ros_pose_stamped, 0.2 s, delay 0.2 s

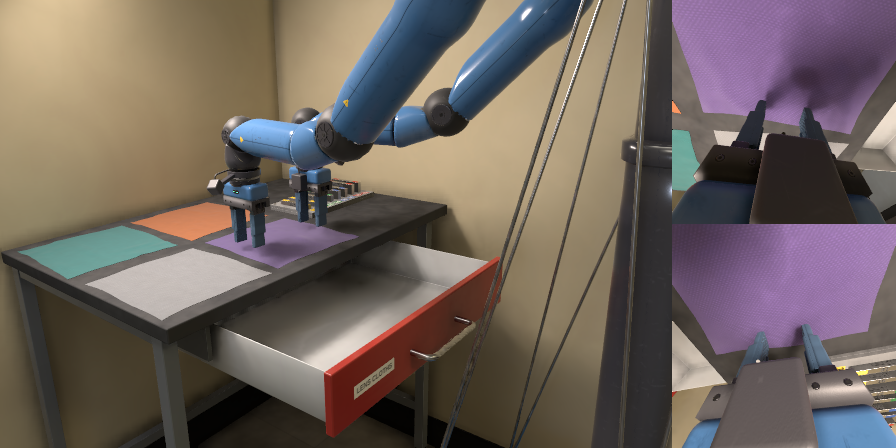R 624 -66 828, 0 0 -100, 100 -7 0, 50. L 637 123 829, -1 0 -100, -100 6 1, 50. Base. Camera -248 903 1210, 61 -74 -29, -78 -63 -3
right_pose: {position: {x: 0.6237, y: -0.0663, z: 0.8283}, orientation: {x: -0.730, y: -0.683, z: 0.002, w: 0.001}}
right_gripper: {position: 0.0496}
left_pose: {position: {x: 0.6366, y: 0.1235, z: 0.8286}, orientation: {x: 0.684, y: -0.730, z: -0.003, w: 0.002}}
left_gripper: {position: 0.0498}
base: {forward: 0.0000, left: 0.0000, turn_left: 0.000}

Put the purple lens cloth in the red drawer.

right_pose: {position: {x: 0.6253, y: -0.0664, z: 0.8162}, orientation: {x: -0.730, y: -0.683, z: 0.001, w: 0.001}}
left_pose: {position: {x: 0.6387, y: 0.1230, z: 0.8161}, orientation: {x: 0.684, y: -0.730, z: -0.001, w: 0.001}}
base: {forward: 0.0001, left: 0.0000, turn_left: 0.000}
